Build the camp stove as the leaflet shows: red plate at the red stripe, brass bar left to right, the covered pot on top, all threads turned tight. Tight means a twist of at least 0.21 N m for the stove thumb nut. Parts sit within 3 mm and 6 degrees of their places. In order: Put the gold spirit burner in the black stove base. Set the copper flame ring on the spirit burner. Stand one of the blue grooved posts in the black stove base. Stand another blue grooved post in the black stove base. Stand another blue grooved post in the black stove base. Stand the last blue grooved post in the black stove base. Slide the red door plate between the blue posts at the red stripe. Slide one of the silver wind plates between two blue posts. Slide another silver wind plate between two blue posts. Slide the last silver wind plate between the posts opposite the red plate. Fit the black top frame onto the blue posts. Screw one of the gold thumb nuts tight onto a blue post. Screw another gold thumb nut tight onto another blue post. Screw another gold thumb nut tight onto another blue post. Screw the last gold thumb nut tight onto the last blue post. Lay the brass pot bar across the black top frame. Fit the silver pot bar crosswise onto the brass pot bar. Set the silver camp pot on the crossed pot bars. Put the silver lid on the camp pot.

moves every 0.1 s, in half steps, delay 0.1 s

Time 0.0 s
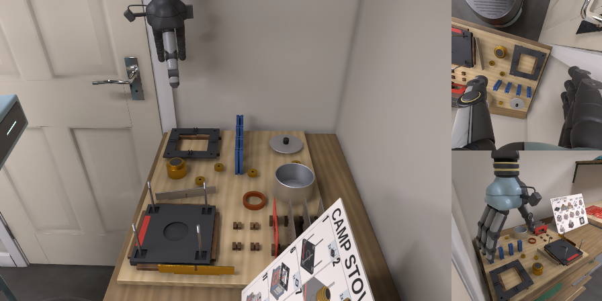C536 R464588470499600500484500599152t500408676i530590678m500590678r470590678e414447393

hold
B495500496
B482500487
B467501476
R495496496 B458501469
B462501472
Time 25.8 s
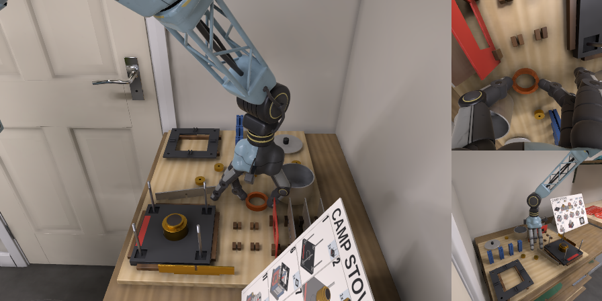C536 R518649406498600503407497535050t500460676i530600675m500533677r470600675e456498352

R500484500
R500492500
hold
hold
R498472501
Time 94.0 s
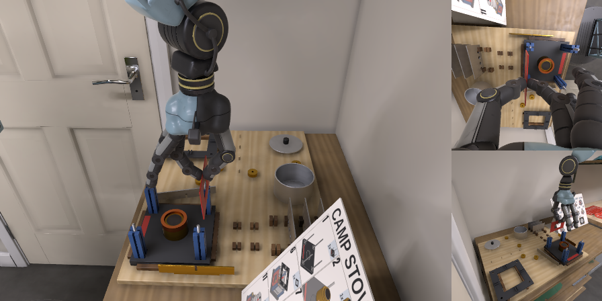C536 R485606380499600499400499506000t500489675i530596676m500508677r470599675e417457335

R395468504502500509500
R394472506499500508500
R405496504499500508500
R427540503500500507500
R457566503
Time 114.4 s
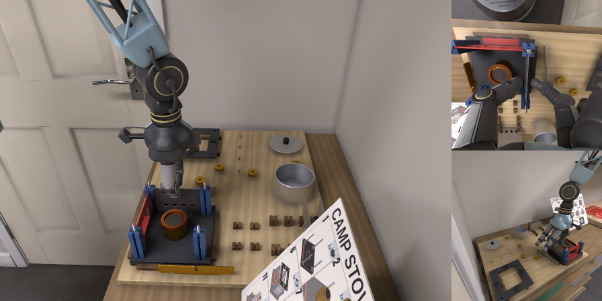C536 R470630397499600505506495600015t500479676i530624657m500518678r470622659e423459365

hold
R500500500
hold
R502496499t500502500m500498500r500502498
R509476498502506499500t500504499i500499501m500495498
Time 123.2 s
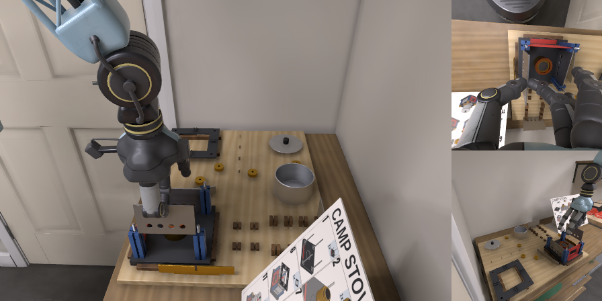C536 R469614365501600508505492599000t500490674i530596676m500509678r470595676e407449343

hold
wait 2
R499500498
R498500497506500501500t500515493i500499500m500471484r500499500
R498500497512498499500
R498498497514498499500
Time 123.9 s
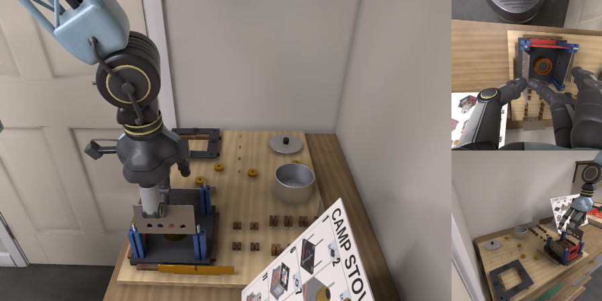C536 R469614365501599511505489599000t500490675i530595676m500509678r470594676e406449342

R498500497513500500500
R497504500
R500510500503500500500
R500500500500500500500
hold
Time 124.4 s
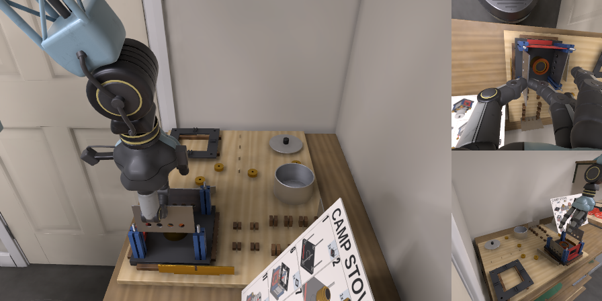C536 R469614364501598518505482598000t500490674i530595676m500509678r470594676e406450334

hold
hold
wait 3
R500500503502498499500
R500498503503498500500
R500500503
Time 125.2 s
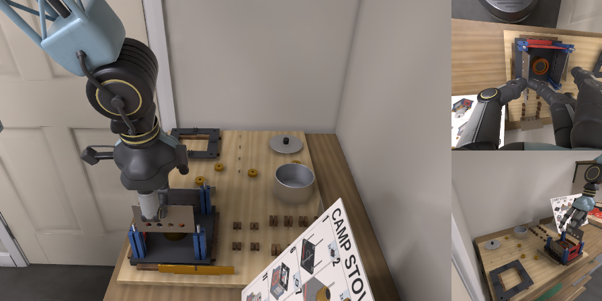C536 R469614364501598518504482598000t500490675i530595676m500509678r470594676e406450334

R500504500
R500510500
R500510500
R502508499
hold
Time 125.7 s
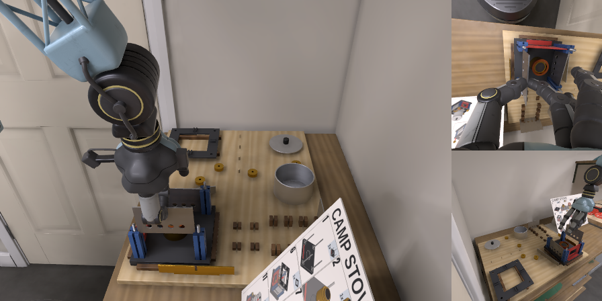C536 R469616365501598519504481598000t500490675i530595676m500509678r470594676e407451333

R500500500
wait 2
R500510500
R500526500
R500542500
R500550500
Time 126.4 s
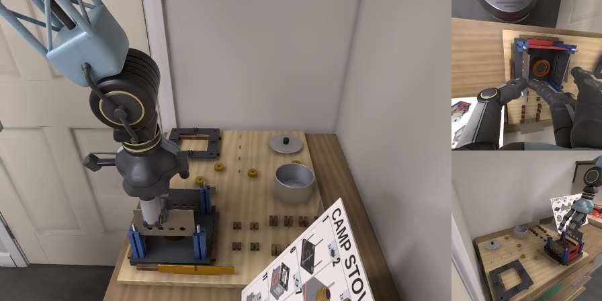C536 R469618365501598519504481598000t500490675i530595676m500509678r470594676e410452333

R500550500
R500546500
R498536501
R500524500
R499514498
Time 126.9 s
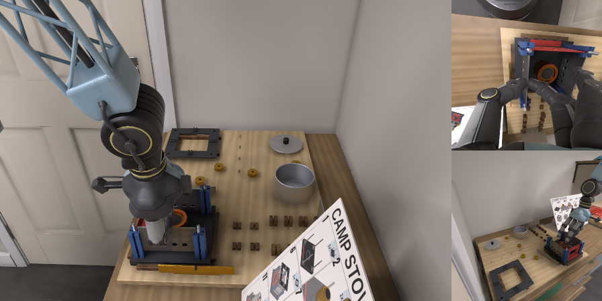C536 R469630365500598519504481598000t500490675i530595676m500509678r470594676e419459332

R500510500
R500508500
hold
hold
R500500500
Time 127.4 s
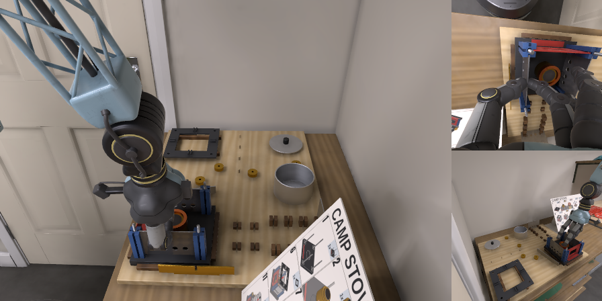C536 R469633365501598519504481598000t500490675i530595676m500509678r470594676e421461332

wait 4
Rt500508497m500483492
R500502500t500501500m500498500
Rt500499500m500501500
hold
R498504501t500499499m500500499
Rm500500499
Rt500495500i500502499m500504500r500502499
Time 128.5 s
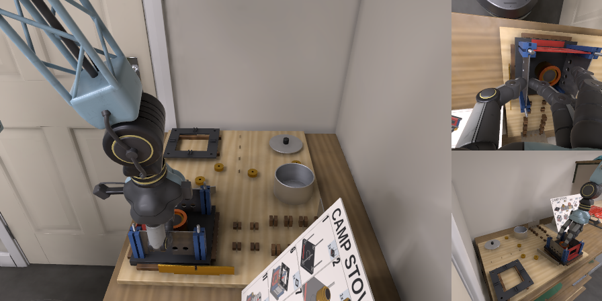C536 R469633365501598519504481598000t500488675i530595676m500511678r470594676e422461332

Rt500491501i500515492m500508500r500516492
Rt500491501i500517491r500520489
Rt500495501i500516490m500504500r500516490
Rt500499501i500515489m500501500r500514490
Ri500513490r500510492
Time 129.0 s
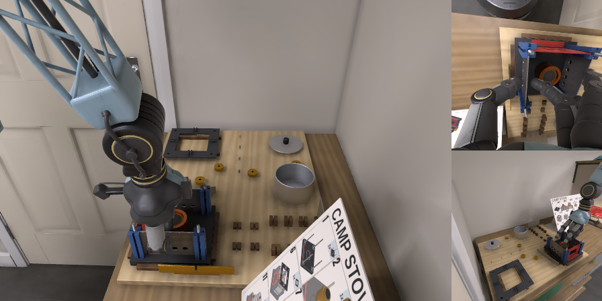C536 R469633365501598519504481598016t500479676i530612666m500518678r470613665e422461332

Rt500501500r500509493
Ri500505496
hold
hold
R500494500
R500488500
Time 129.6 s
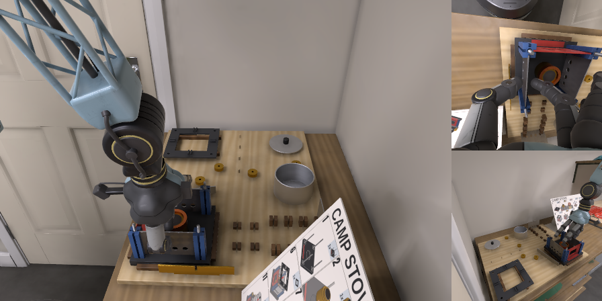C536 R469633365501598519504481598015t500480676i530624657m500518678r470624657e422461332

R500476500
R500464500
R500462500
R499478498
hold
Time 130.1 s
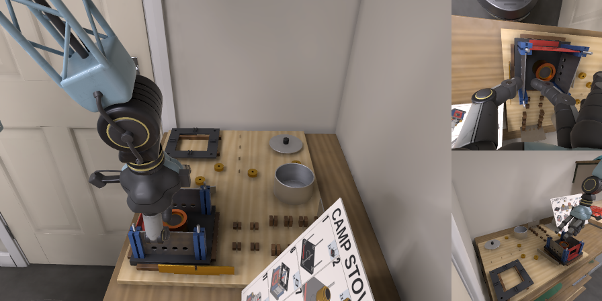C536 R468626365501598519504481598015t500480676i530624657m500518678r470624657e416457332

hold
hold
R507476502500496500500t500499500
R524456505499488498500
R557458509499470498500
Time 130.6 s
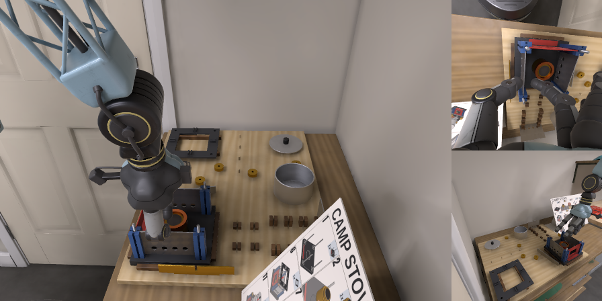C536 R469625365501598519503481598015t500480676i530624657m500518678r470624657e415456332

R589482515499452498500
R611500516499442498500
R612506518496442498500
R609504520496442495500
R610506522496442495500
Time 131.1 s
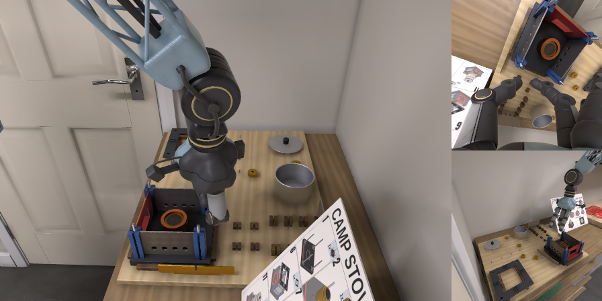C536 R493619368494599516460483590016t500479676i530624657m500518678r470624657e424463329

R610508519496442495500
R610506519496442495500
R610506522496440495500
R610506519496442495500
R609508520496442495500
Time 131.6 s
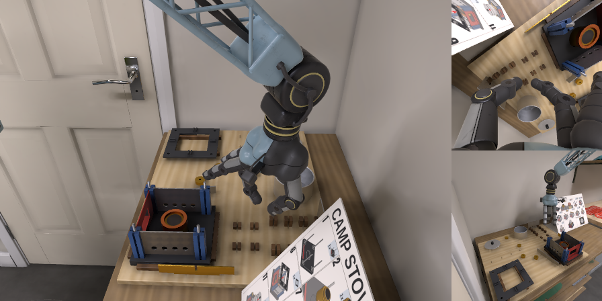C536 R521621373490599509419487557016t500479676i530624657m500518678r470624657e441482329

R609506520496442495500
R607506522496442495500
R603508520496446495500
R575520516496460495500
R543528510498476497500
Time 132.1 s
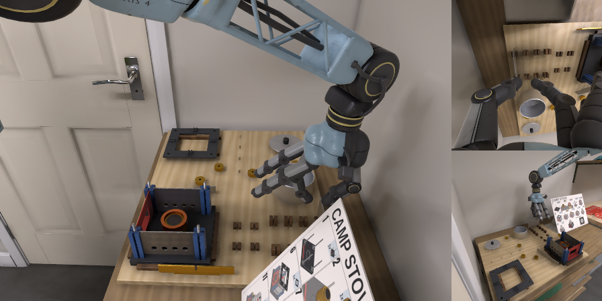C536 R548623377490599502401490511016t500479676i530624657m500518678r470624657e457504335

R515520503
R504506502499498496500
R500500500
hold
hold
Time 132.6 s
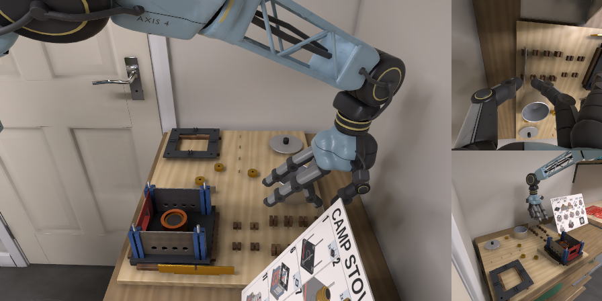C536 R552626378491600500400491504016t500479676i530624657m500518678r470624657e460510338

hold
hold
R501514494501502502500
R502528489501504502500
R503540490
R502538496
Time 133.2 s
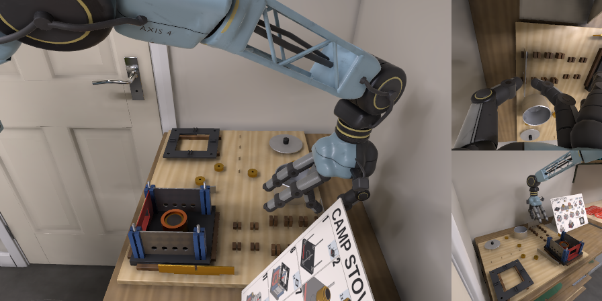C536 R552630376491600501401491506016t500479676i530624657m500518678r470624657e461512338

R500532500
R500524500
R500512500
hold
hold
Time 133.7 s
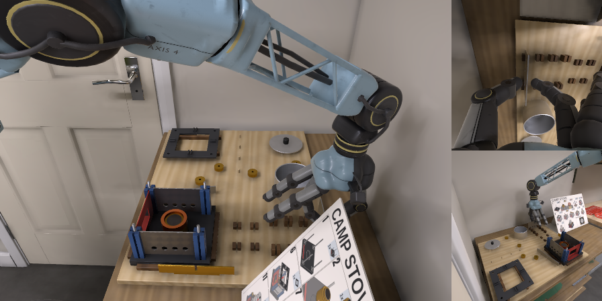C536 R552637376491600501401491506016t500479676i530624657m500518678r470624657e463516338

Rt500502500m500498500
Rt500505500m500495500
Rt500505500m500495500
Rt500505500m500495500
Rt500505500m500494500
Rt500505500m500495500
